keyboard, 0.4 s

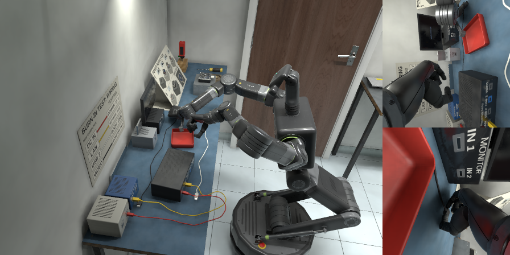R -62 1110 1503, 21 73 65, -95 0 31, 9, tips 17 29 106, 18 64 108, 6 43 74, -10 40 66, -21 39 60. L 19 918 1103, -54 74 -40, 59 0 -80, 10, tips 17 -29 106, 18 -64 108, 7 -44 74, -10 -40 66, -21 -39 60. Base. Camera 1112, 1 62 78, 100 -2 0

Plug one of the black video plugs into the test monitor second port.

R> d1 x9 thumb 0 14 -7 index 2 -12 -8 middle 0 0 -3 ring 0 0 -3 little 1 0 -4
